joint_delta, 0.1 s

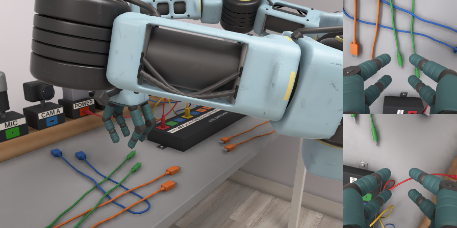R joints 108 2 -117 44 121 -87 30, 598 -62 133, 0 -1 -100, 99 10 -1, 25, tips 19 -20 131, 19 21 131, -19 21 131, -19 -21 131. L joints 103 32 -99 99 99 -82 -115, 474 78 97, 5 -5 -100, 100 -2 5, 25, tips 19 21 131, 19 -21 131, -19 -21 131, -19 21 131. Torso joints 578. Base. Camera 74 603 369, 46 -83 -32, -87 -49 0

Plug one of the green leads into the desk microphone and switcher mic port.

R481498498513489527523501t500500500i500501500m500500500r500500500 L479486479476494494543501t500500500i500500500m500500500r500501500 B500500500
